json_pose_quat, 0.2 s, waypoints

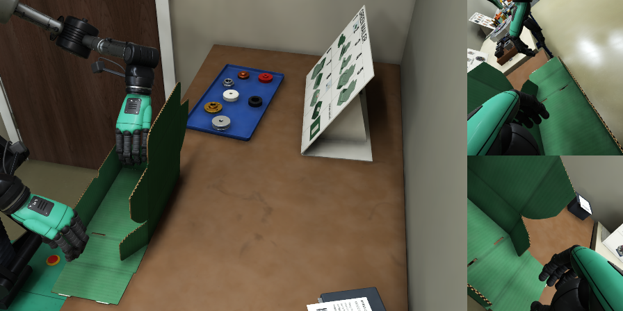R 475 -245 889, 0 0 -100, 99 14 0, 30, tips 15 24 124, 21 69 125, 4 70 126, -12 70 122, -28 72 109. L 503 40 909, -1 0 -100, -9 100 0, 56, tips 15 -11 124, 21 -82 125, 4 -82 125, -13 -83 121, -27 -85 109. Base. Camera 952 -808 1656, -18 75 -64, 97 23 0
{"right": {"position": [0.475, -0.245, 0.889], "rotation": [0.002, -0.657, -0.754, 0.001], "gripper": 0.030, "thumb": [0.015, 0.024, 0.124], "index": [0.021, 0.069, 0.125], "middle": [0.004, 0.070, 0.126], "ring": [-0.012, 0.070, 0.122], "little": [-0.028, 0.072, 0.109]}, "left": {"position": [0.503, 0.040, 0.909], "rotation": [0.007, 0.045, -0.999, -0.002], "gripper": 0.056, "thumb": [0.015, -0.011, 0.124], "index": [0.021, -0.082, 0.125], "middle": [0.004, -0.082, 0.125], "ring": [-0.013, -0.083, 0.121], "little": [-0.027, -0.085, 0.109]}, "base": [0.000, 0.000, 0.000]}

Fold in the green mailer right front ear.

{"right": {"index": [0.021, 0.070, 0.125], "ring": [-0.012, 0.071, 0.122], "little": [-0.027, 0.072, 0.109]}, "left": {"position": [0.502, 0.034, 0.866], "rotation": [0.006, 0.046, -0.999, 0.000], "thumb": [0.016, -0.011, 0.124], "ring": [-0.013, -0.083, 0.122], "little": [-0.027, -0.085, 0.110]}}
